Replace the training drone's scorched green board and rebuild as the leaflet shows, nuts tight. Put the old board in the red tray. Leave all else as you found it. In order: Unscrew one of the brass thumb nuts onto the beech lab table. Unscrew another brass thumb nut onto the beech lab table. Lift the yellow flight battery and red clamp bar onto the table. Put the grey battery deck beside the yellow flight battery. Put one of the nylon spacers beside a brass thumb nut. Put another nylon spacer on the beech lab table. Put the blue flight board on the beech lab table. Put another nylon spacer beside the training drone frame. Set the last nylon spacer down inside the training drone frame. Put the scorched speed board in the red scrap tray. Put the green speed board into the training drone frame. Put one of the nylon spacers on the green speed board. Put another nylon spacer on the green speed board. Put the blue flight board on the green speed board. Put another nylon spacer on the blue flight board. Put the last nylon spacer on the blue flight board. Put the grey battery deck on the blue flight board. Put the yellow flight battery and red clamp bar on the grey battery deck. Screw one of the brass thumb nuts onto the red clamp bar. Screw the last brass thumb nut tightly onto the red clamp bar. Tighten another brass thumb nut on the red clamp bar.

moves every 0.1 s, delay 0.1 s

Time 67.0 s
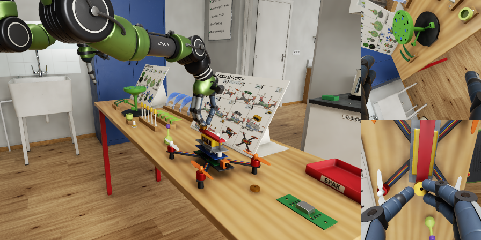C516 R520558446497600499415497448010t500483648i512510647m488510647e452486372 L404523552522570568478572434126t500575645i512426647m488426647e369490446

R500498498500574499500t500503499
R501498499500580499500t500502499
R502499499499584499500
R502498499500586500500
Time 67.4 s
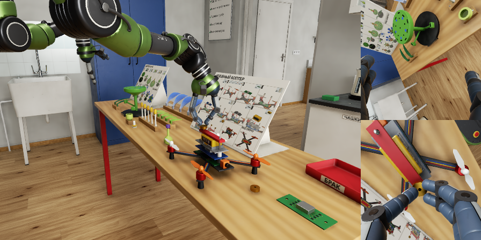C516 R519558446496600502405496530005t500488645i512510647m488510647e456482381 L404523552522570568478572434126t500575645i512426647m488426647e369490446

R501498498501586502500
R500498497503586503500
R499498496505586503500
R498498495505586503500
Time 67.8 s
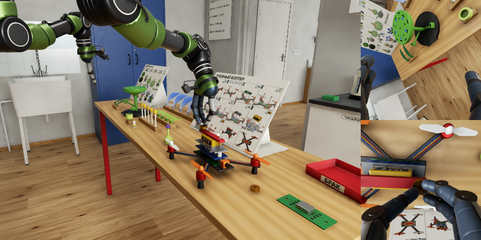C516 R520558446498600507453493588005t500488645i512510647m488510647e463476390 L404523552522570568478572434126t500575645i512426647m488426647e369490446

R497498496505585502500
R497498497504585501500
R497499498502585501500
R497499499501586502500
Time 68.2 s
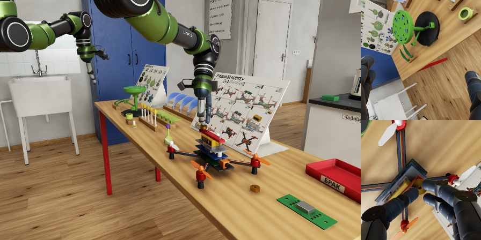C516 R519558446507599512538486591005t500488645i512510647m488510647e469471393 L404523552522570568478572434126t500575645i512426647m488426647e369490445

R498499499500586503500
R498498500499586505500
R499498500500586507500
R499498500501586508500
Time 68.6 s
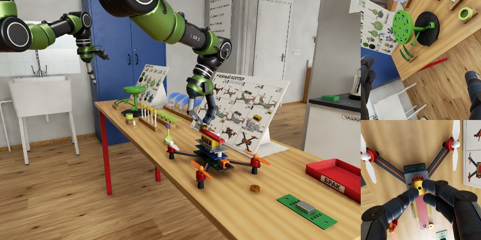C516 R519558446512599503595487528005t500488645i512510647m488510647e472471391 L404523552522570568478572434126t500575645i512426647m488426647e369490445

R499499499502586508500
R499499499504585508500
R500499499504586506500
R500499500504586503500
